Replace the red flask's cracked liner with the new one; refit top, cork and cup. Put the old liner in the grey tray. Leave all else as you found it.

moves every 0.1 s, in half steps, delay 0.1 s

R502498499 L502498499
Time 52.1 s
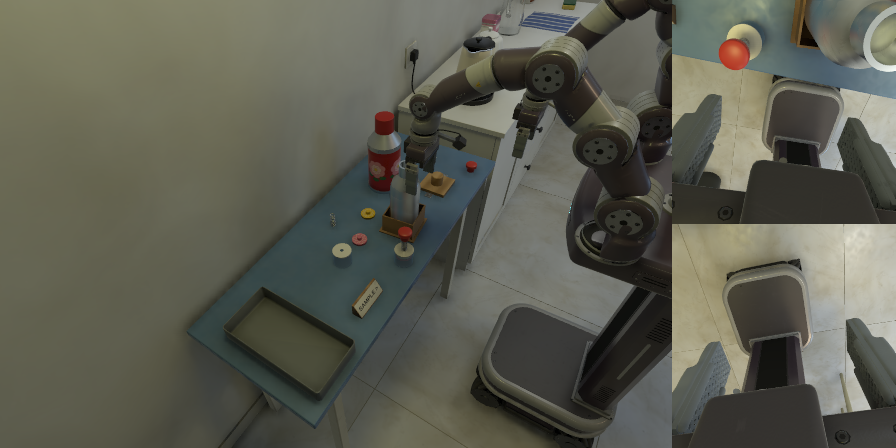C545 R623686503501600500556500583094e667576487 L543680464501600499556500583094e592590431

R502496499 L502496499
R502488499e498490501 L502488499e500490500
R502478499e498478501 L502478499e498478501
R504470498e496470502 L502468499e498470501
R504462498e500464500 L502460499e500464500
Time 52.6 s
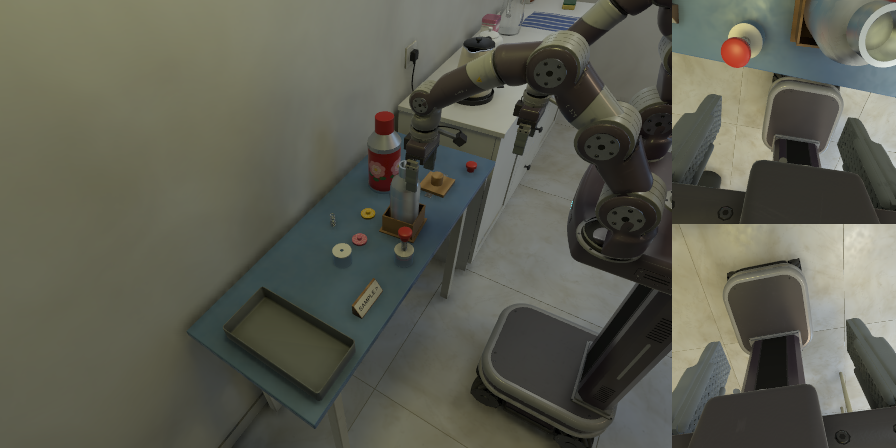C545 R623683503501600500556500583094e667574487 L543677464501600499556500583094e592587431

R502452499e504458498 L502452499e502458499
R502448499e505456497 L502448499e502456499
R502450499e504456498 L502450499e502458499
R502456499e500458500 L502454499e500460500
R502458499e498458501 L502458499e500460500
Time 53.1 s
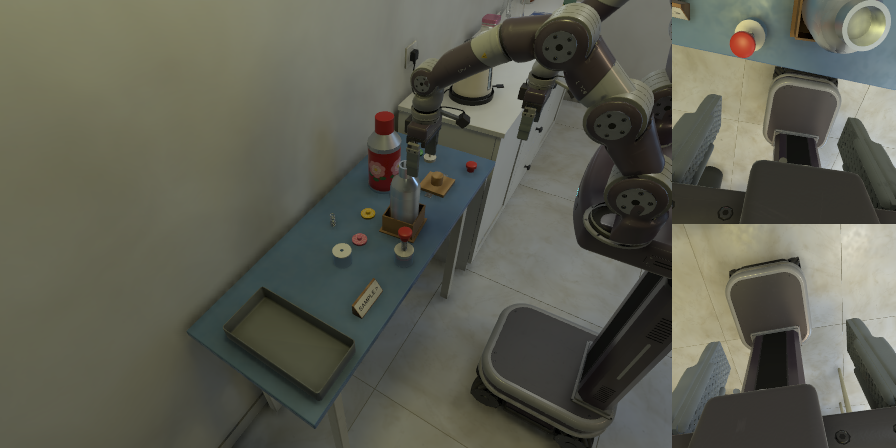C545 R623670503501600500556500583094e668563487 L543664464501600499556500583094e593576430

R502458499e498460501 L502458499e500460500
R502460499e496460502 L502460499e498460501
R502458499e498458501 L502458499e498460501
R502456499e500458500 L502456499e500460500
R502458499e498460501 L504458498e500460500
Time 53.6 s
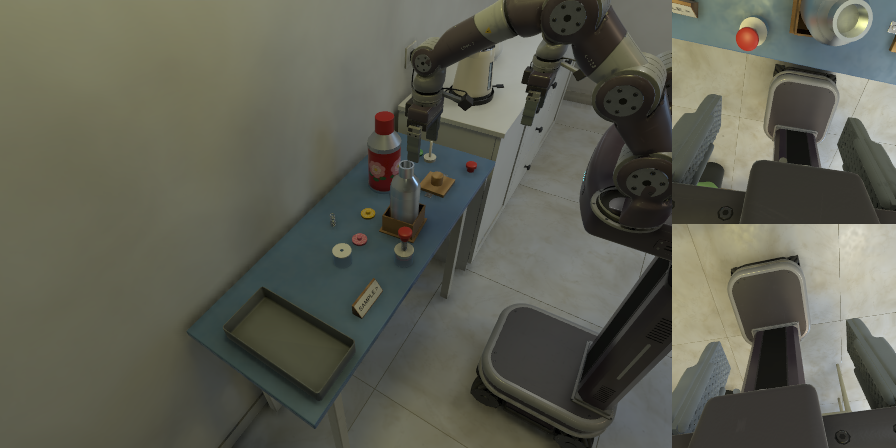C545 R623658503501600500556500583094e668551487 L543653465501600499556500583094e593565430

R502460499e498460501 L504458498e500460500
R502458499e500460500 L502456499e500460500
R502460499e498460501 L502458499e498460501
R502460499e496460502 L502460499e498462501
R502460499e498460501 L502460499e498462501
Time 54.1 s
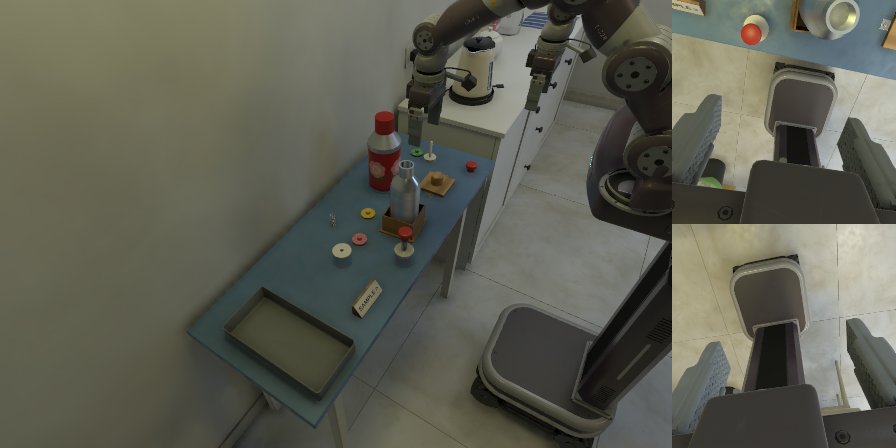C545 R623647503501600500556500583094e668540487 L543641464501600499556500583094e593553430

R502458499e500460500 L502458499e500460500
R504458498e500460500 L502458499e500460500
R504458498e500460500 L502456499e500460500
R502458499e498458501 L504458498e500460500
R502460499e496460502 L504460498e498462501
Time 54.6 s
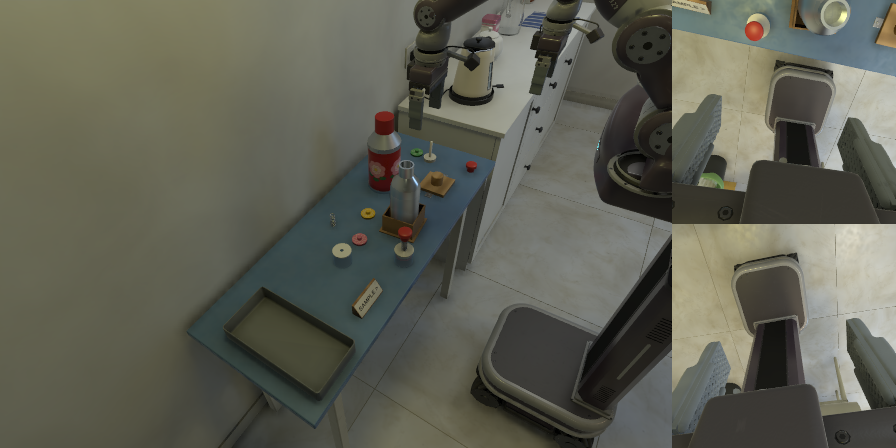C545 R623636503501600500556500583094e668529487 L543630465500600499556500583094e593542430

R502466499e495462503 L502464499e496464502
R501474497e490468502 L502474499e495468503
R502484499e495480503 L502486499e496480502
hold
hold
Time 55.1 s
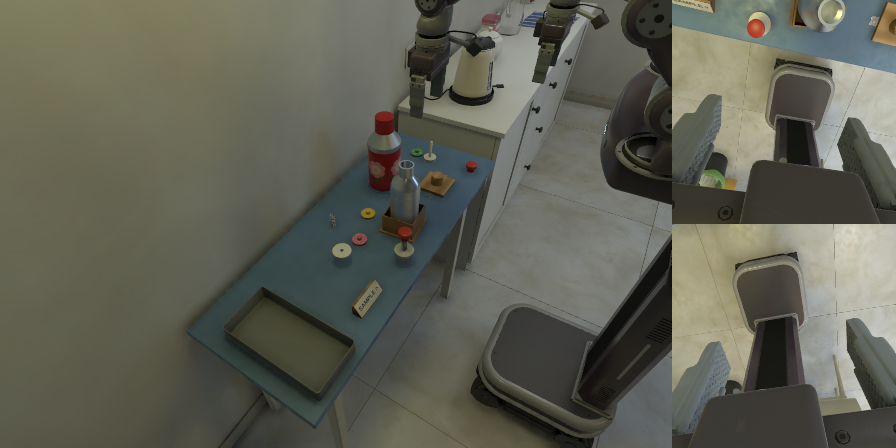C545 R623629503501600500556499583094e666520487 L543624465501600499556500583094e592533431

hold
hold
hold
L515496489
L528496480
L540496472
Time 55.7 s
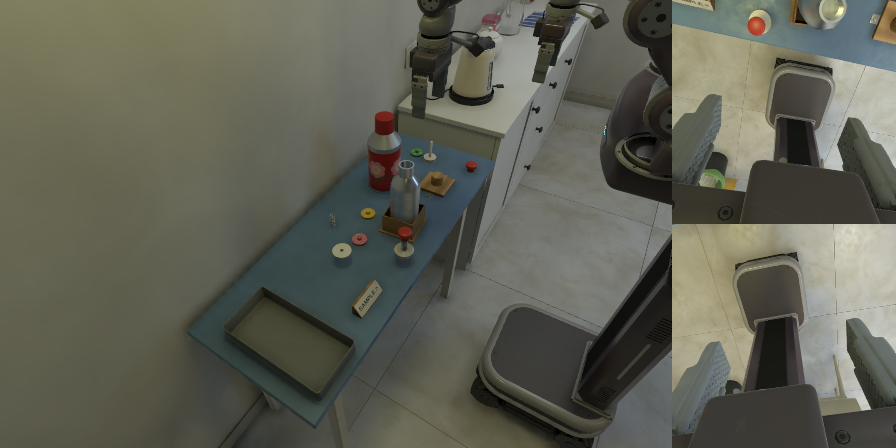C545 R623629504501600500556500583094e667520487 L545624463501600499556500583094e593532430

L545498470
L540498472
L529496482
L515498491
hold
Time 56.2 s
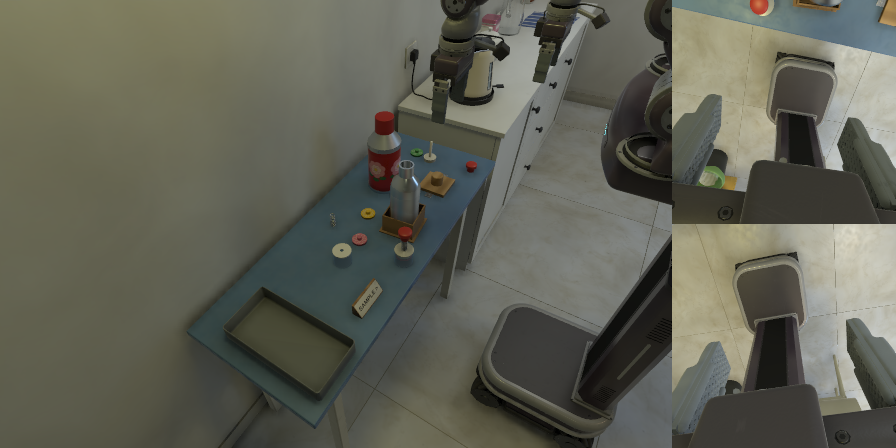C545 R623629503501600500556500583094e667520487 L554623457500600500556500583094e600527425

hold
hold
hold
hold
L504496498
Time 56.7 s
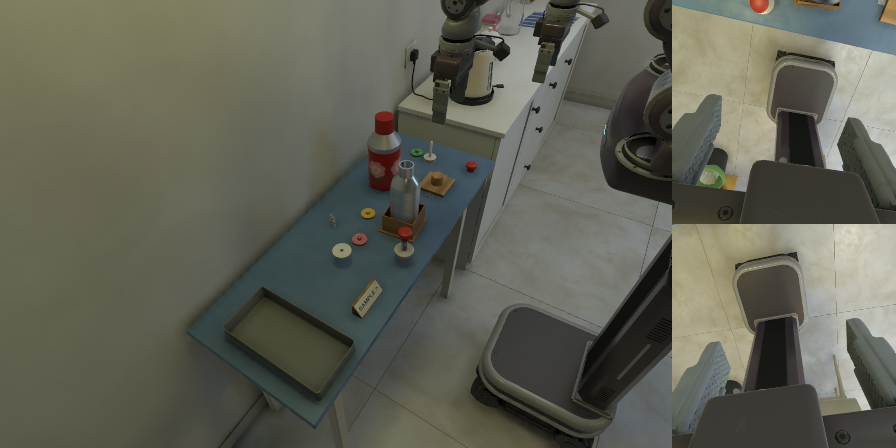C545 R623629503501600500556500583094e667520487 L554624457501600499556500583094e600527425

L505494497
hold
hold
hold
B504501500
B511502500
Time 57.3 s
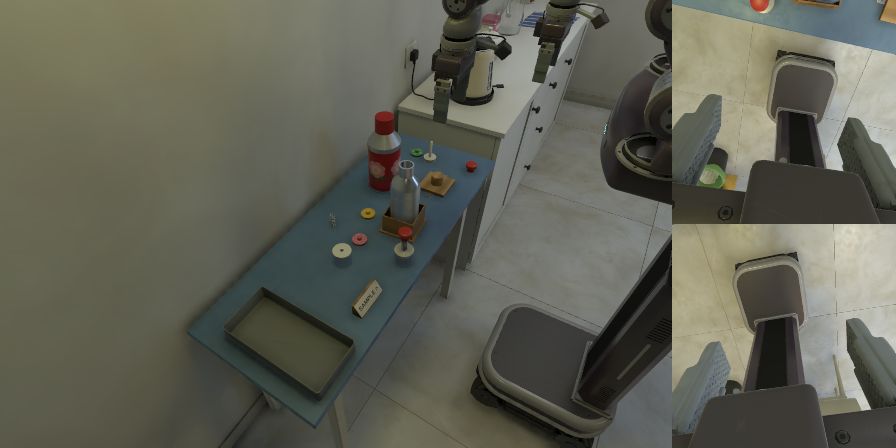C545 R623629503501600500556500583094e667520487 L554623457501600499556500583094e601526425

B520503499
B529505499
B538506499
B545507499
B551509498
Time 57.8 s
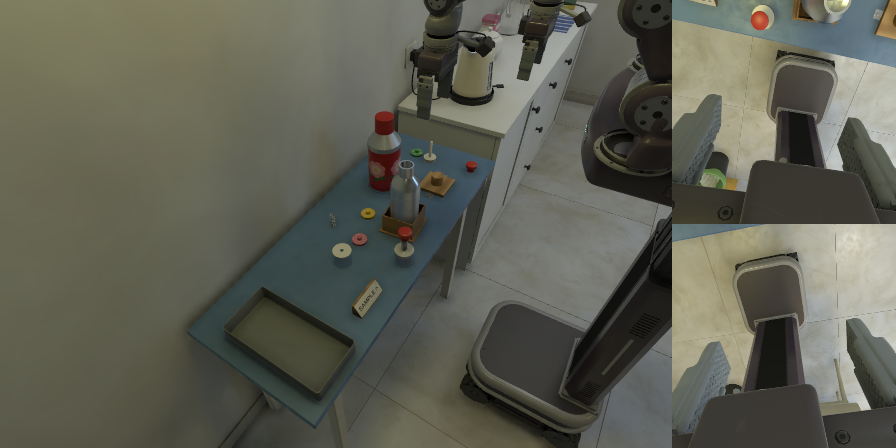C545 R613629508500600500556500583094e655520493 L544623462500600500556500583094e589526431

B555510498
B558510498
B560510499
B561510499
B560509498
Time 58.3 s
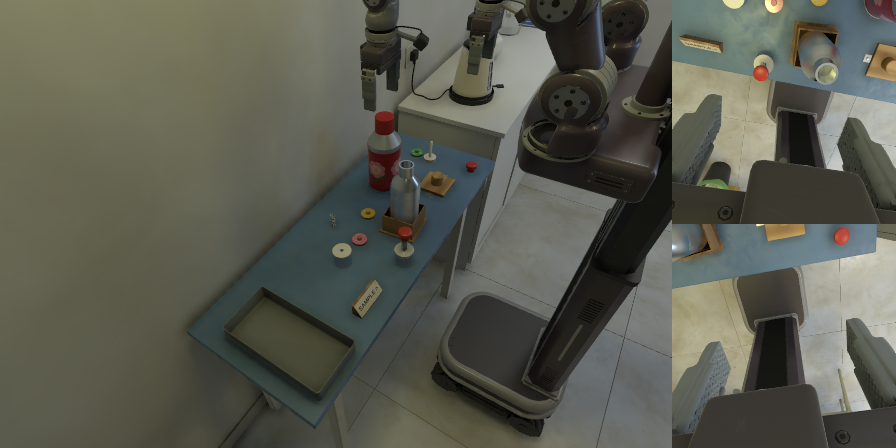C545 R584629522501600500557500582094e627520505 L515623476501600499556500583094e561526444

B557509498
B553509498
B548508499
R506498495 B541507499
B534506499
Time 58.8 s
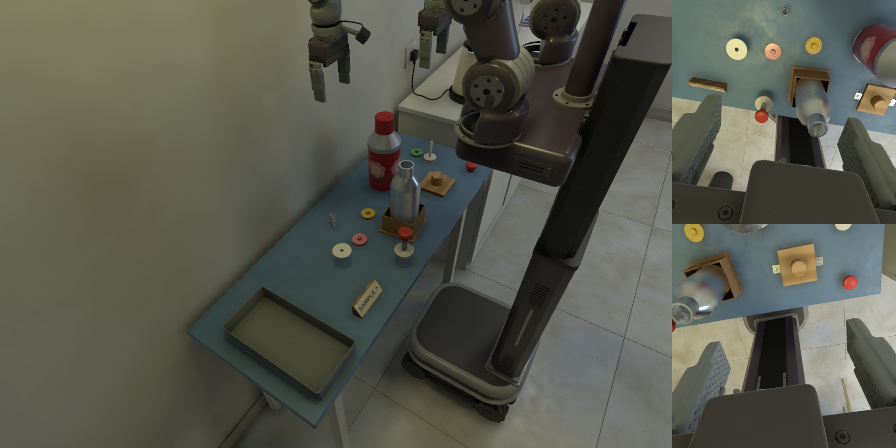C545 R556629536501600500557499582094e600520518 L487623490501600499557500582094e533526457

B526504499
B517503500
B507501500
hold
hold
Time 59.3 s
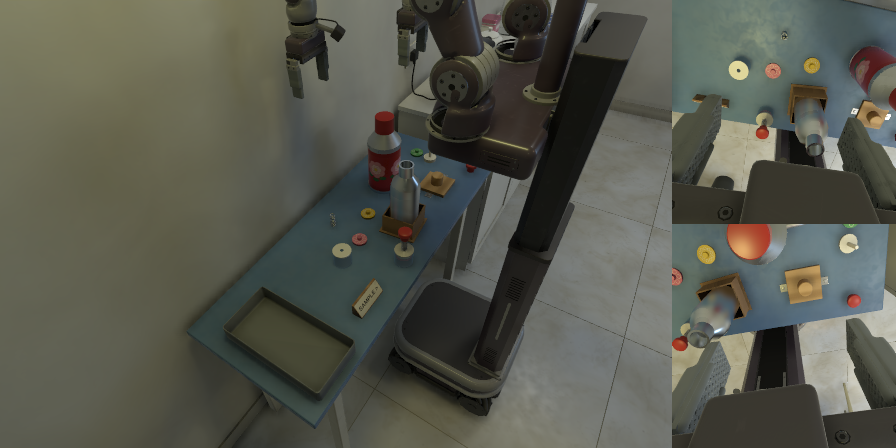C545 R545630541501600500558499582094e589520524 L475623496501600499557500582094e522526462

hold
hold
hold
R493520512500496500486 L513512514500500500490
R490542522500490500500 L533524529
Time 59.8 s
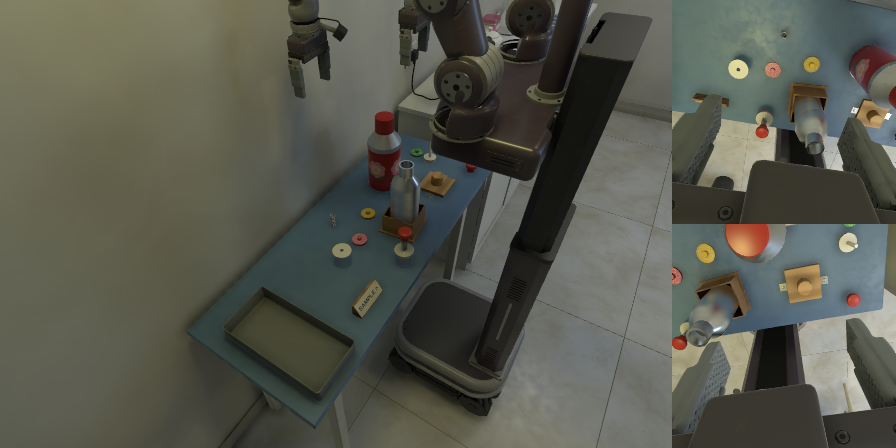C545 R546629541501600500558500582094e589520524 L476623495501600499557500582094e522526463

R489564534502480504500 L551536547500502500500
R488578541505476511500 L562546557500504500500
R485582544516488530500 L566554562502506499500
R483576543527502547500 L569556563502508499500
R486564540533508555500 L571554562502508499500
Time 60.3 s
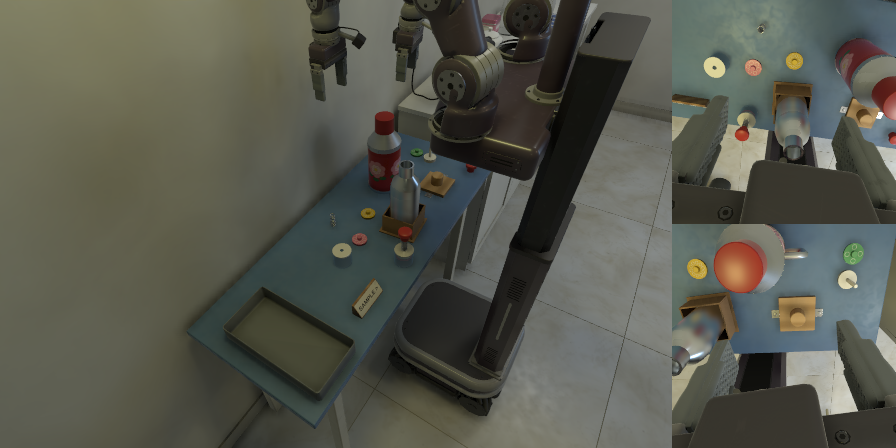C545 R542648550491599504546500589080e576528533 L489634508501600499559501581084e524530472

R491560537534508559500 L568554561503506501500
R493560537536508558500 L566554562503506501500
R495564536533508555500 L565554564502508499500
R505576533521496536500 L565556564502508499500
R514588529510480517500 L565556564502506499500
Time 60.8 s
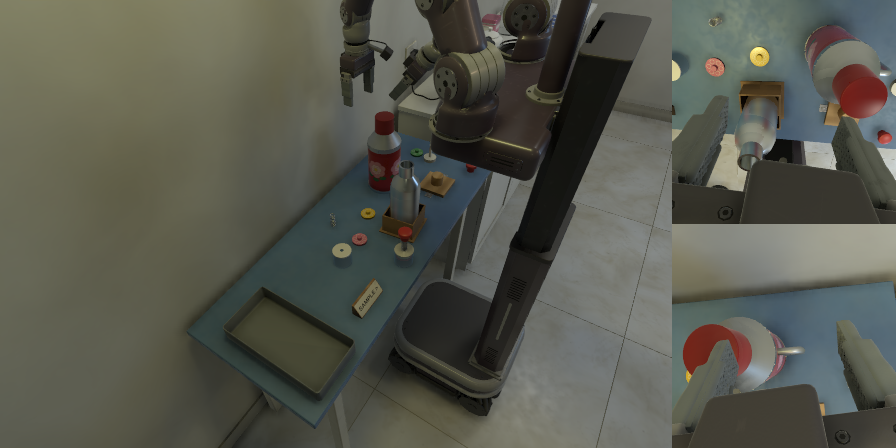C545 R538666560445577533552500585080e565552544 L507649526500600499565501576084e528539488

R520596524505462506500 L566552562502506499500
R527598516501450502500 L562548557
R533598509500444500500 L549538543
R537596503502442499500 L535526528502502499500
R535592495502448499500 L517512512
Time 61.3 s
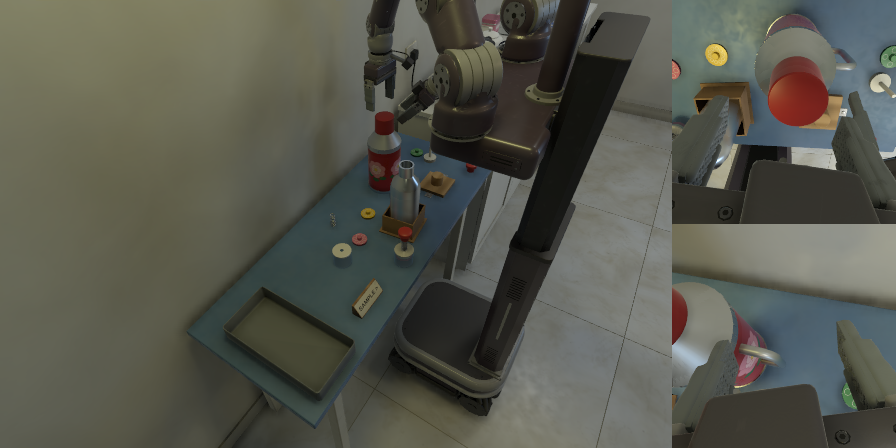C545 R543692566431571513519500598080e576583570 L522663542500600499568501574084e536551501

R529584491501456497500 L503502501
R511564490499470498500
R498542490499484498500
R494520492 L501498497
hold
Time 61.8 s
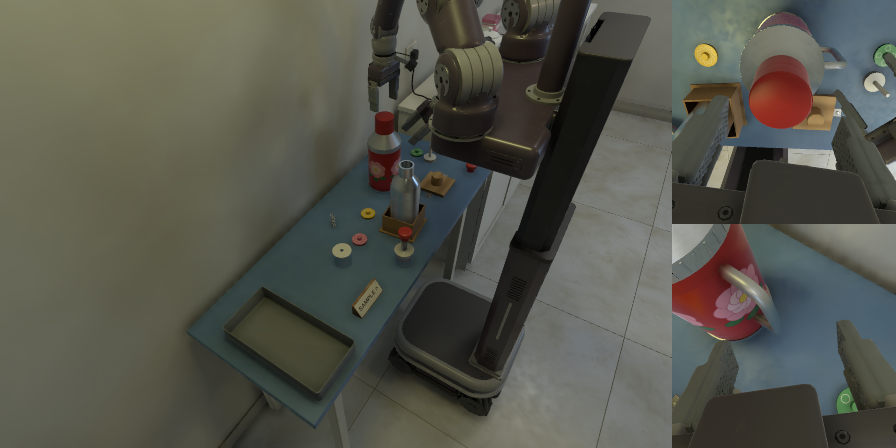C545 R547712565430570488483500599080e585602579 L524665544500600499568500573084e537553503

R502498499502500499500
hold
R501496497500500500500
hold
hold
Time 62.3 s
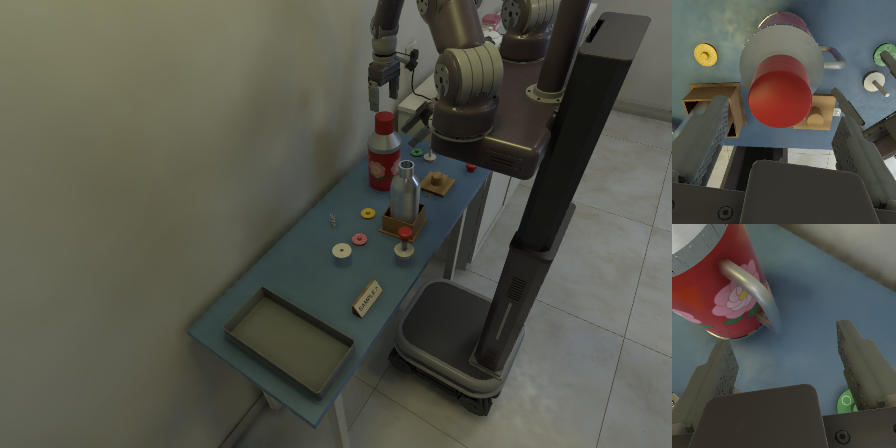C545 R547713565431571488483500598080e585603579 L525665544500600499568500573084e537553503

L498498496
R500496496 L497500495
hold
hold
hold
R493508486500500500460 L503516492
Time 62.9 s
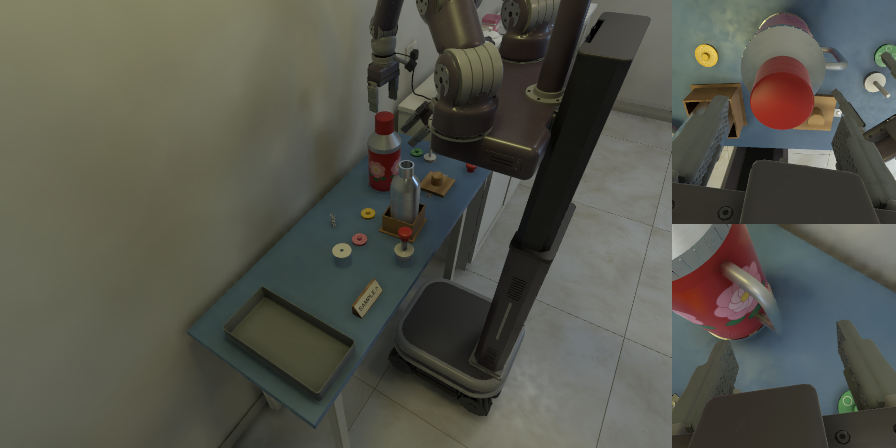C545 R547713564431571488483500598080e585603578 L524665543500600500568500573084e536553503

R484520475500502500500 L506536489
R474526477 L505552491
R470528483 L503558492
R471528489 L502552495
R476524491 L501540497
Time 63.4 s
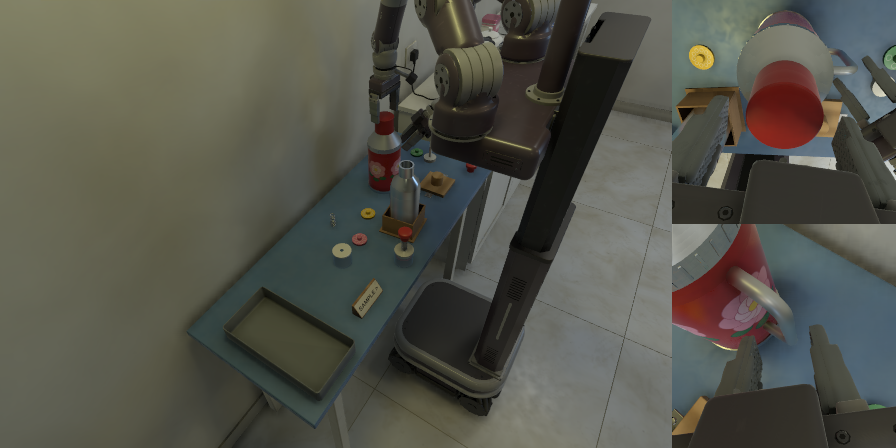C545 R542718560431571488483500599040e579608574 L525676542500600499568500573084e536561506

R481516493 L501528497
R485512496 L503520496
L501510497
hold
R501498497
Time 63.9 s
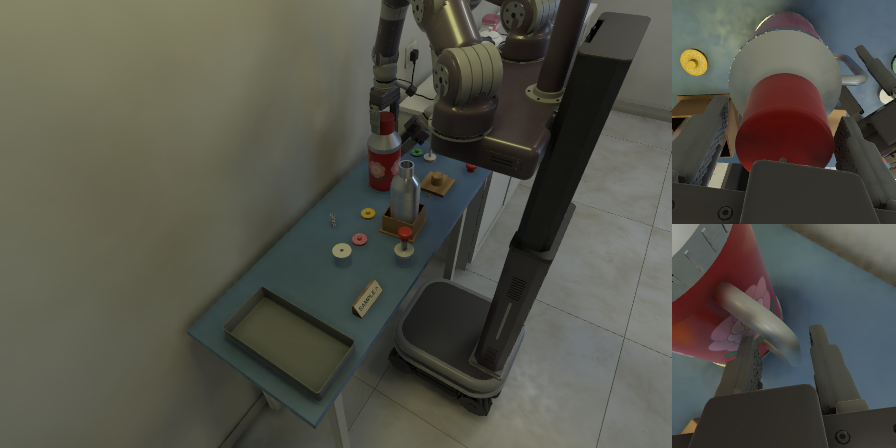C545 R537723559431571488483500599040e574613571 L525684542500600499568500573084e535567509

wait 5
R502500499
hold
R501498497
hold
R501498497501500502460 L501498497500500500476
R501498497
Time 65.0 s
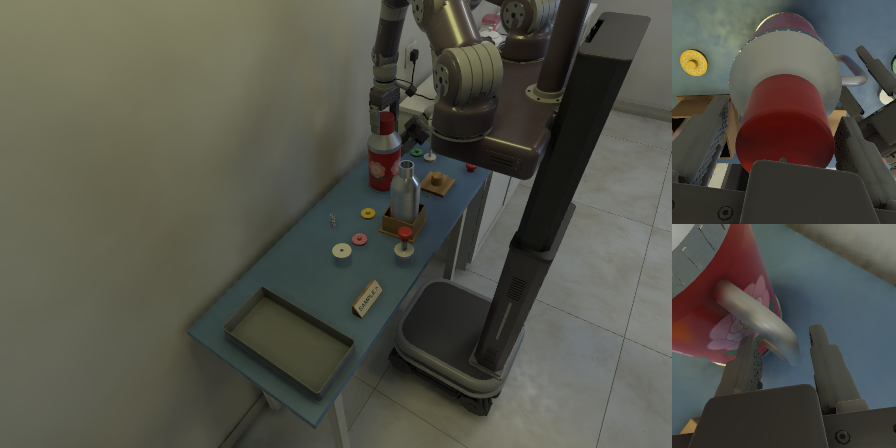C545 R537724559431571488483500599040e574613571 L525684542500600499568500573084e535567509

R501498497500500500500
hold
L501494502
L503484501504500500497
L503468501
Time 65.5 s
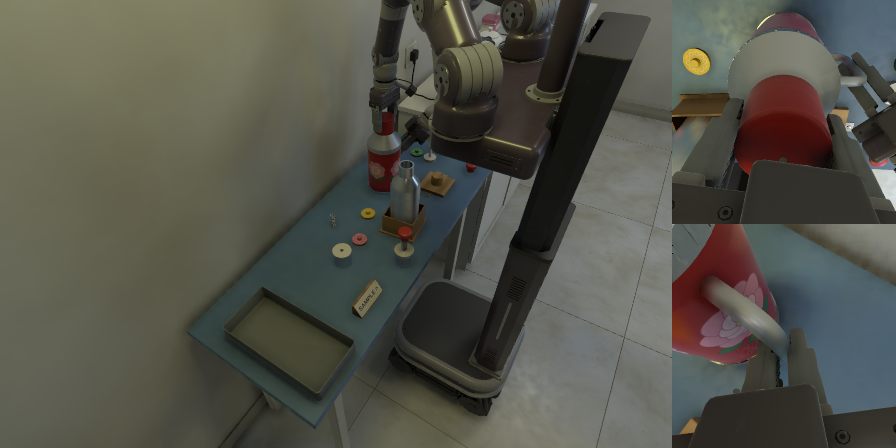C545 R537723560430570488484501599011e575613572 L525684542500600498568501573062e535567509

L503454501502500499500
L501442502
L501434502
L491444491
L472464478500502500500
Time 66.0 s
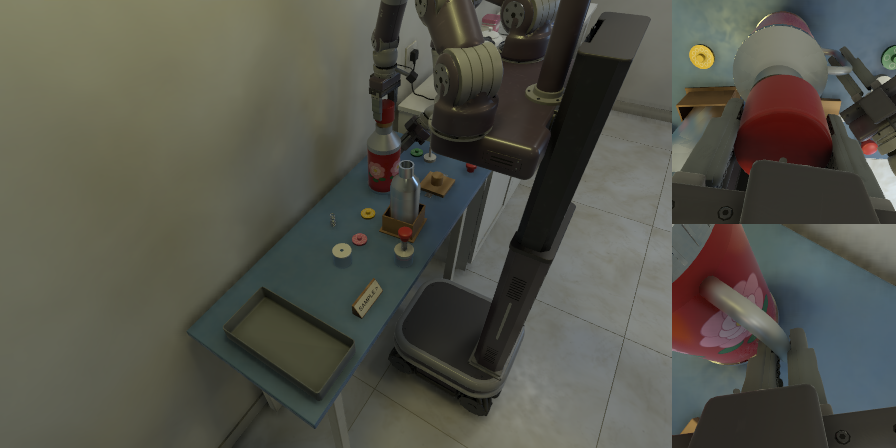C545 R537723560430571488484501599011e575613572 L525671542500600500568500573062e536557504

L449486462500504500500
L431502451500506500500
L423522443500508500500
L424540445500512500500
L432558450499514503500
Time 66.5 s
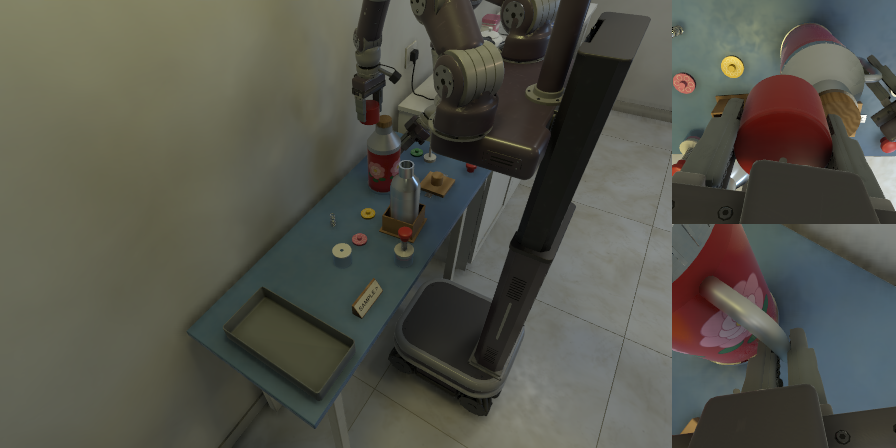C545 R537723560430571488484501599011e575613572 L511669532501600500571499570062e527553498

L443574458499514503500
L455586466501514502500
L465594472501514502500
L472598478501514502500
L478600482501512502500
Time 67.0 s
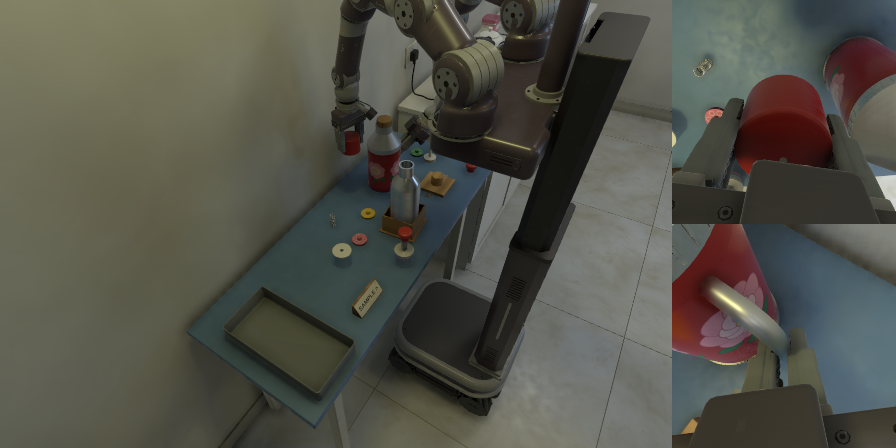C545 R537723559430571487484501599011e575613572 L496690522501600500580499560062e513570498

L484602485501512502500
L490604489501514502500
L494602492501512502500
L495600494501510502500
L497594495
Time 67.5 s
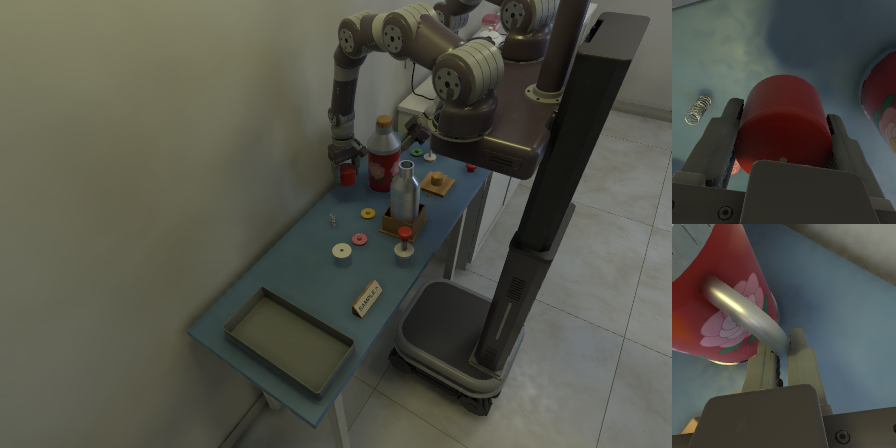C545 R537723559430571487483501599011e575613572 L492718519501600499586500550062e508597499

L500582496503504501500
L501564497
L502546499
L502530499
L502518499501500502500
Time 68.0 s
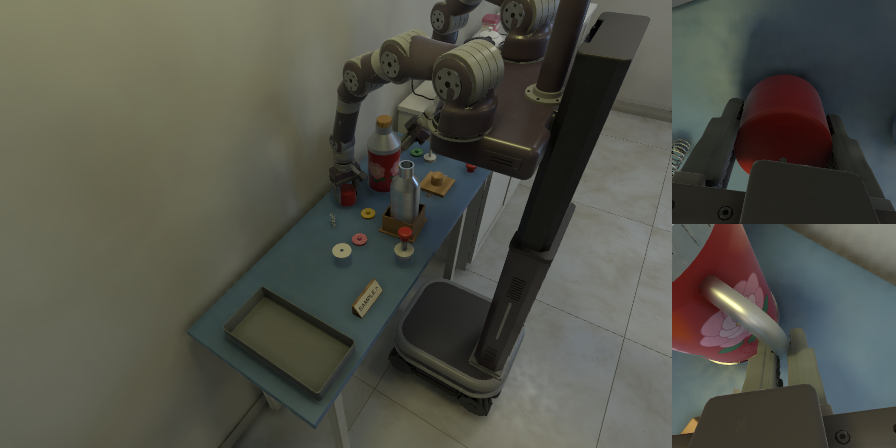C545 R537723559430571487483501599011e575613572 L491739519501600499588499547062e509618496

L501510497
hold
hold
L501502497501500502513
hold
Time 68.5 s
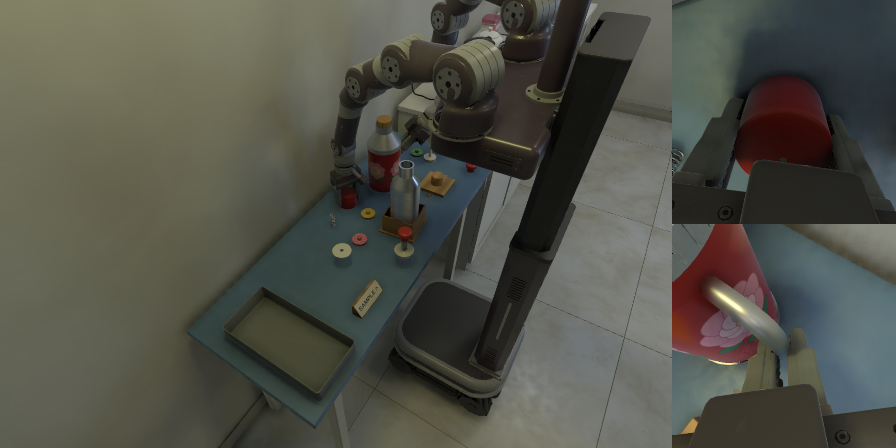C545 R537723559430571487484501599011e575613572 L491741519501600500588500547062e510621496

L501502497500500500500
hold
L501496497
L501486497
L501476497
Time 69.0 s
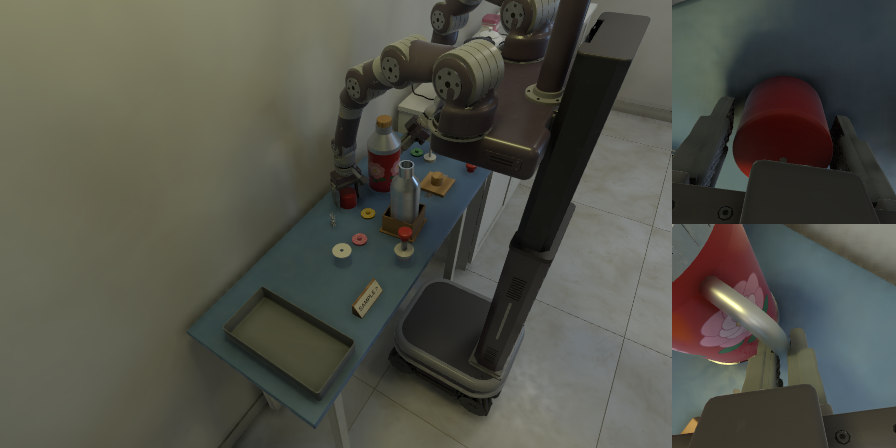C545 R537723559430571487483501599011e575613572 L491742519500600500588500547075e510622496

L499462498
L499448498
L501428497
L501410497
L502400499
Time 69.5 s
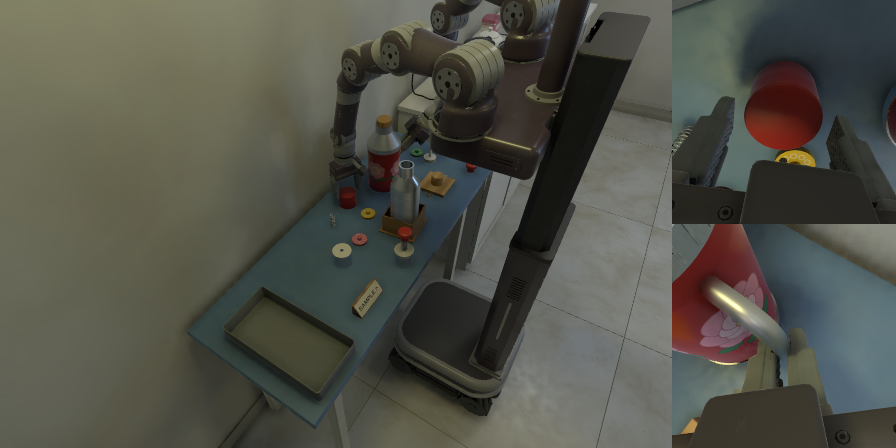C545 R537723560430571487484501599011e575613572 L491730519500600500588500547075e508608498

L503398501
L506396504
L509396505
L514398507
L519398511
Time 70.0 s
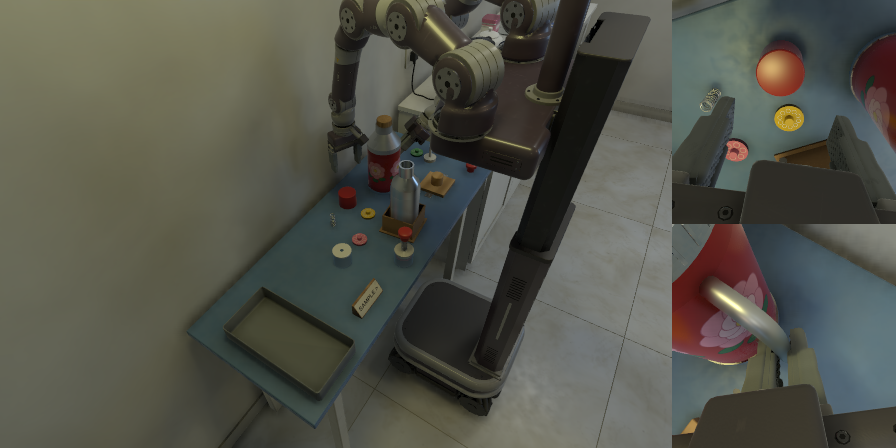C545 R537723560430571488484501599011e575613572 L493702520499600500588500547075e509581498

L526400517
L533404522
L545414530499502498500
L557428537
L570448547
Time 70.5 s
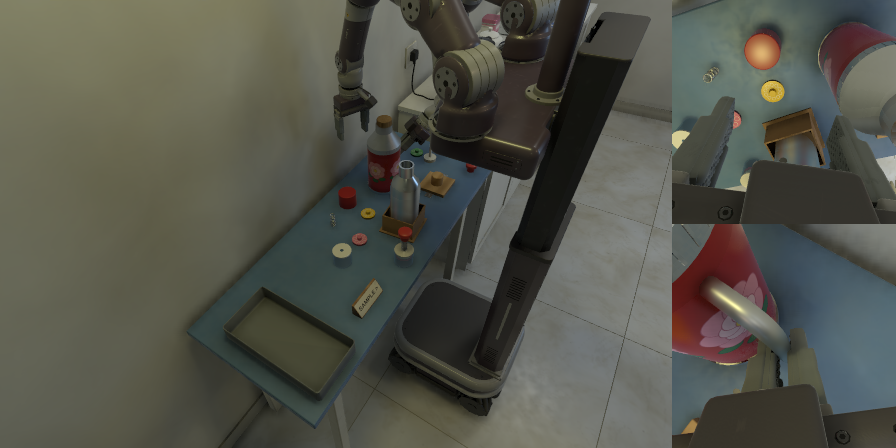C545 R537723559430571488484501599011e575613572 L501676526500600500588500547075e519559496

L581468550
L582488552
L575504547
L556518531
L535526519
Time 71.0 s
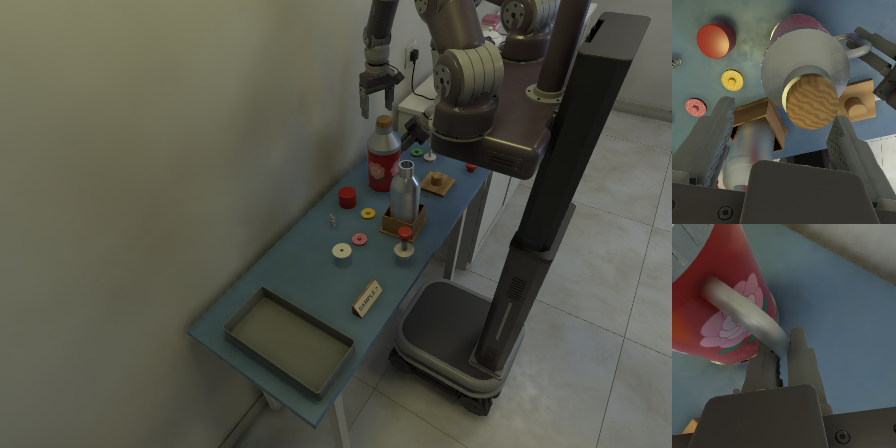C545 R537723559430571488484501599011e575613572 L520669539499600499588501547075e534555502

L517534508
L506538499
L501532497
L501524497
L501512497
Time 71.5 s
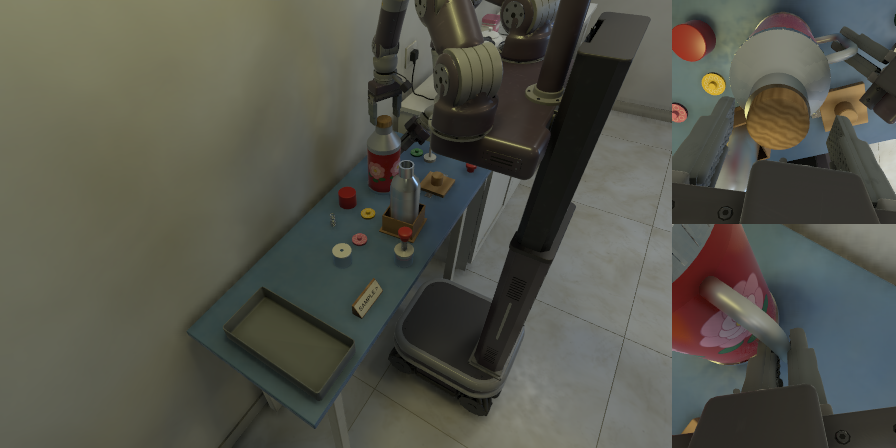C545 R537723559430571488484501599011e575613572 L525678542500600499588500547075e536563506

hold
L500498496
hold
hold
L498498492
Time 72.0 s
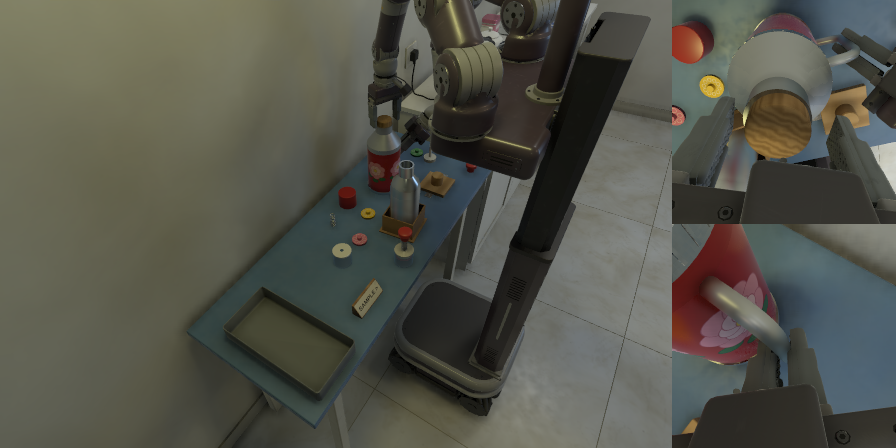C545 R537723559430571488484501599011e575613572 L525680542500600500588500547075e536564507

L499500487
hold
L499498494
hold
hold
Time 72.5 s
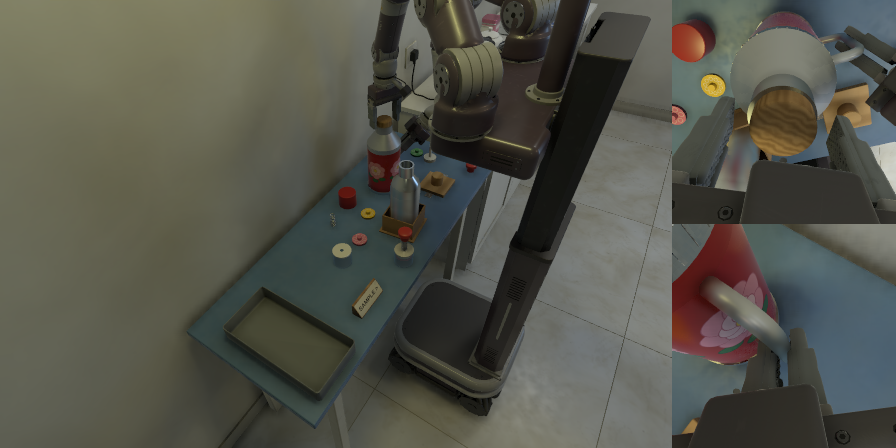C545 R537723559430571488484501599011e575613572 L525680541500600500589500547075e535564506

L501498497500500500460
L501498497500500500460
L501498497500500500460
L501498497500500500460
L500496496500500500490
L500486496500500500490
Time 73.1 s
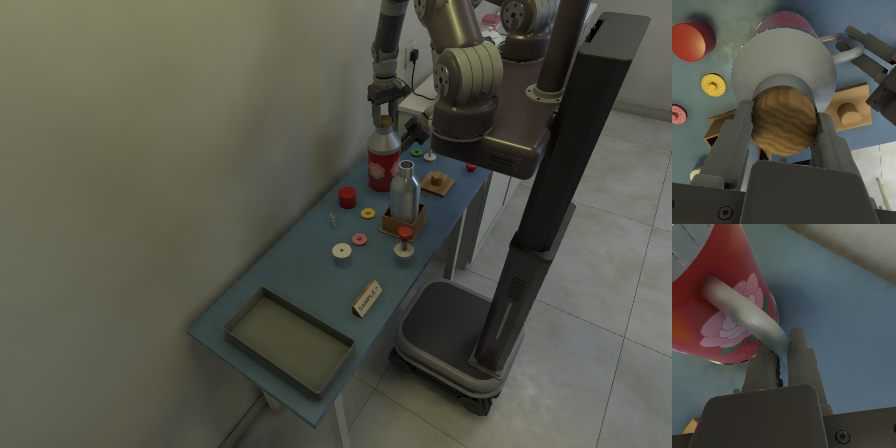C545 R537723559430571488484501599011e575613572 L525680541500600499588500547047e535564506

L499472498502500499490
L499464498
L501462497
L500458500
L500452500
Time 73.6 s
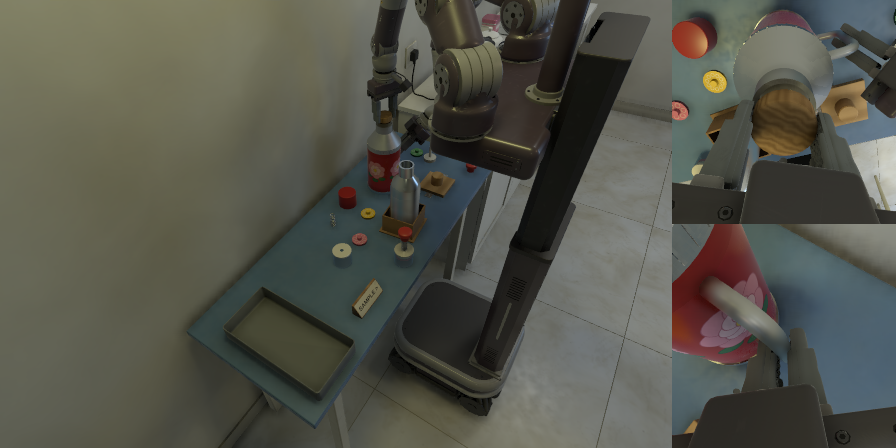C545 R537723559429570487483502599011e575613572 L525675540501600500588499547047e536559504

L501444497
L506448489
L516474473
L532504454
L545528441
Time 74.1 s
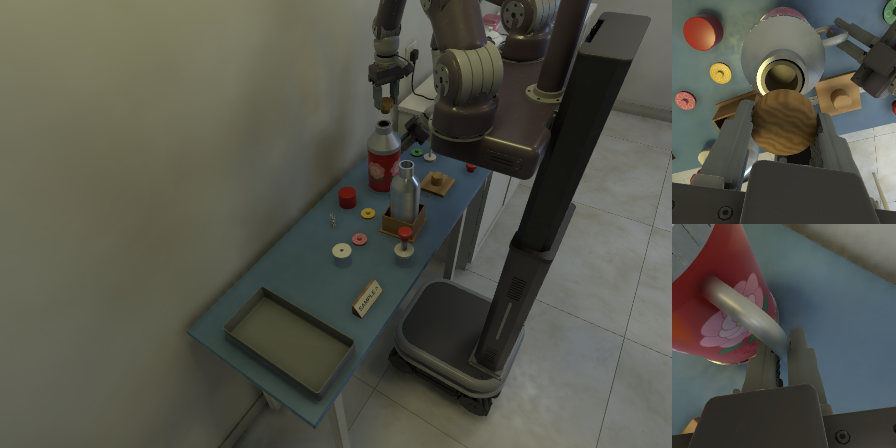C545 R537723559430571488484501599011e575613572 L526664538500600500588500547046e538550500

L551544434
L546564439
L538580449
L528592460500502500500
L520596471
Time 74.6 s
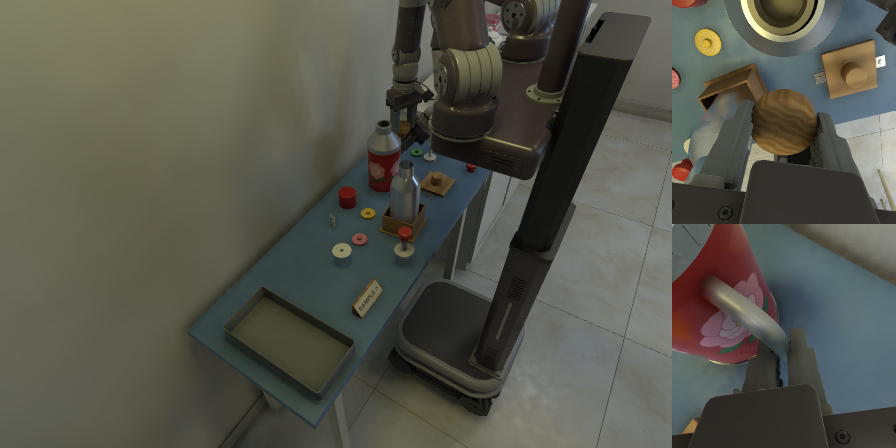C545 R537723559430571488484501599011e575613572 L538679523500600500589500546046e543556502

L516598477
L513600481
L511602486
L507602488
L505598491
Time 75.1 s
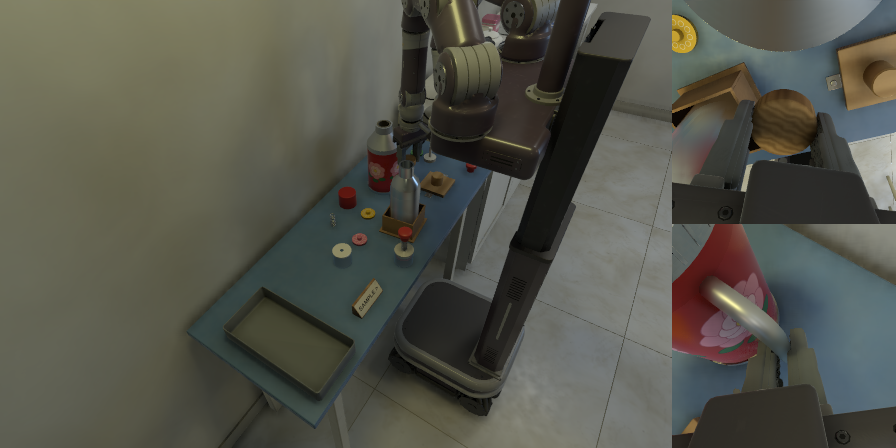C545 R537723559430571487484502599011e575613572 L543707518500600499589500546046e544581510

L502594495
Re501502497 L501586497e505604464
L501572497
L500550496
L500534500e501550479
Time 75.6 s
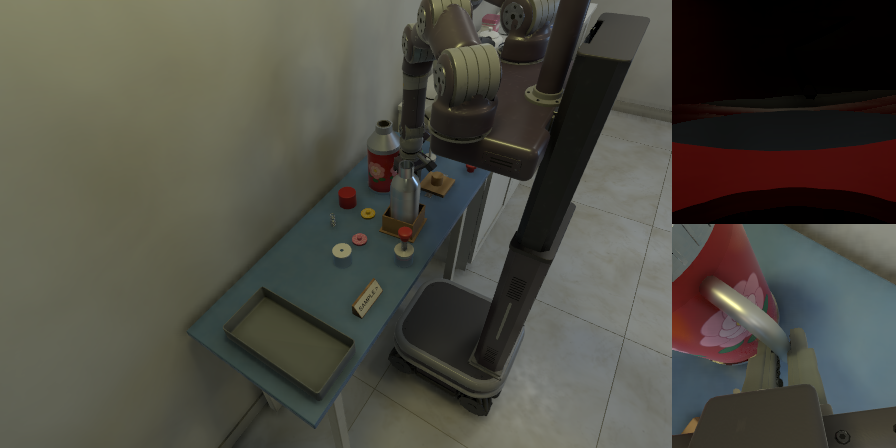C545 R537723559430571487484502599011e575613572 L543732517500600499589500546046e545606506

L500522500
L501512497
hold
L499500498
hold
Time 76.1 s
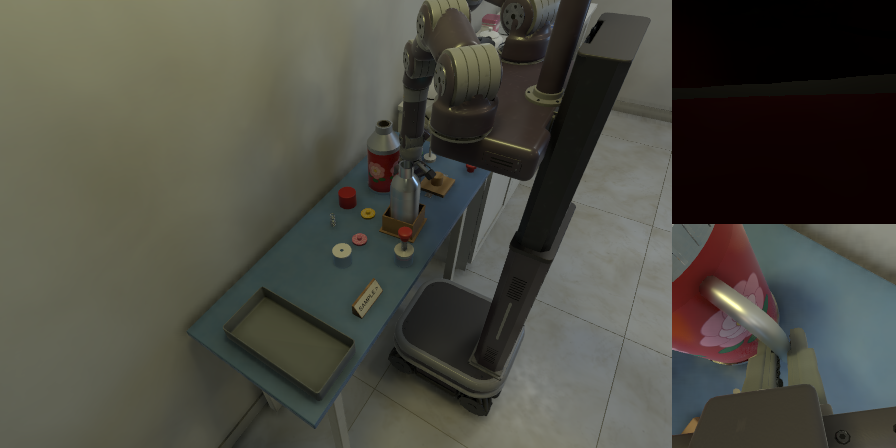C545 R537723559430571487483502599011e575613572 L543738517500600500589500546046e546613503

hold
L501510497500500500528
hold
hold
hold
L501496497
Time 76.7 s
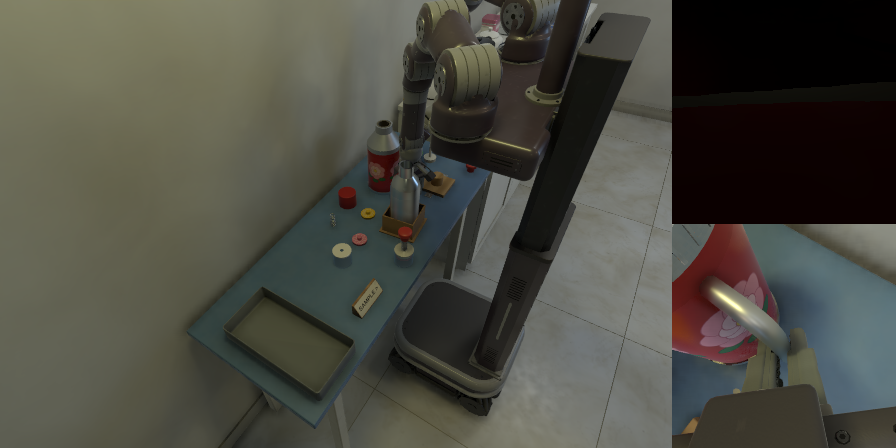C545 R537723559430571487483502599011e575613572 L543740517500600500589500546074e546614503

L499486498
L499474498
L501458497500502500500
L501444497500504500500
L500424500500510500500
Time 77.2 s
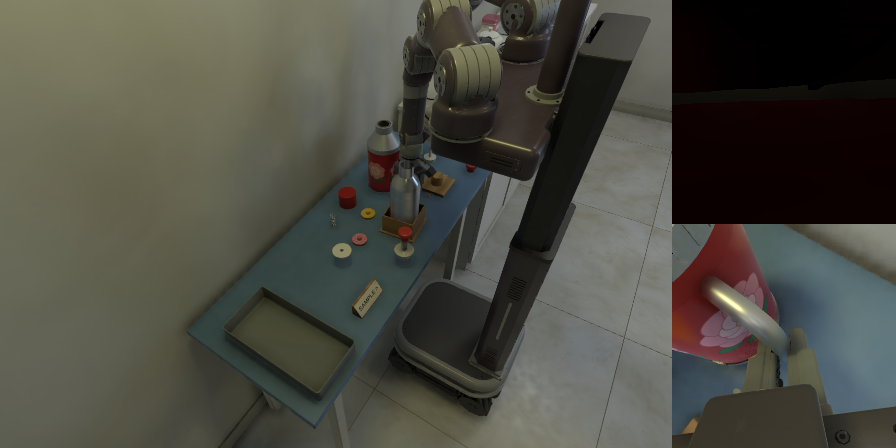C545 R537723559430571487483502599011e575613572 L543734517500600500589500545074e545609504

L498408501500520500500
L497398499500536500500
L496392500498548501500
L494392501498554501500
L491392504498556501500
